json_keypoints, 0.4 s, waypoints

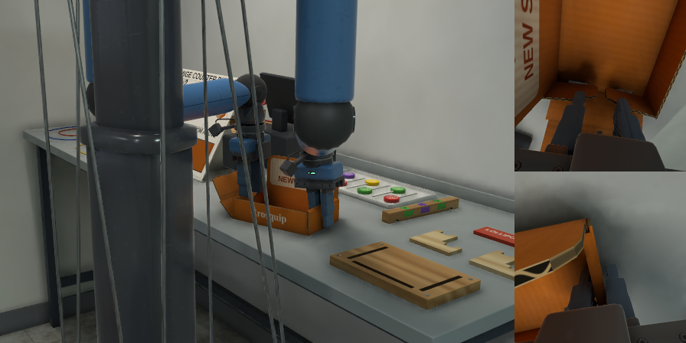R 336 -99 21, 3 -11 -99, -8 -99 11, 17. L 354 91 55, 1 -1 -100, -100 8 -1, 34. Base. Camera -890 -682 468, 83 50 -25, 52 -85 0
{"right": {"points": [333.3, -85.6, 140.5, 337.9, -80.9, 19.3, 335.0, -117.3, 23.3]}, "left": {"points": [353.4, 92.5, 175.0, 327.3, 93.5, 54.7, 381.5, 89.3, 55.2]}, "base": [0.0, 0.0, 0.000]}

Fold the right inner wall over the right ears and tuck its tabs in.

{"right": {"points": [334.9, -84.9, 154.8, 339.1, -84.0, 34.0, 336.9, -112.2, 37.1]}, "left": {"points": [352.9, 93.8, 163.9, 324.9, 95.8, 44.0, 380.7, 91.6, 43.9]}, "base": [0.0, 0.2, 0.000]}
